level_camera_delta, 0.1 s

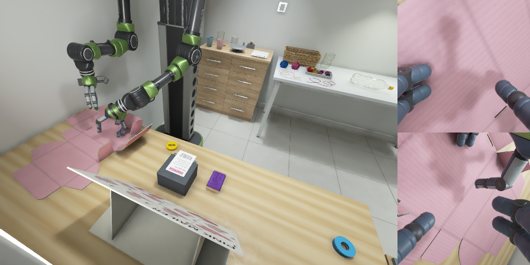R -465 492 744, 21 79 -57, 30 -61 -73, 59, tips 0 -39 146, 12 37 147, -12 37 147. L -388 583 668, -42 90 -14, -85 -44 -30, 66, tips 0 42 146, 12 -41 146, -12 -41 146. Base. Camera 619, 5 64 77, 100 -7 0

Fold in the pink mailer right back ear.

R434518473490519499507t500497500i500504500m500504500 L503515503499501502520i500479499m500482501 B500500500
